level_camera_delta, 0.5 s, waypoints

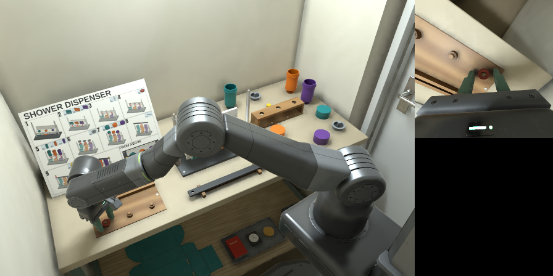R -344 882 601, 0 100 0, -44 0 -90, 41. Base. Camera 907, -2 67 74, 100 3 0

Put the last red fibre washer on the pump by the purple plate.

R500500500500500500460 B500500500
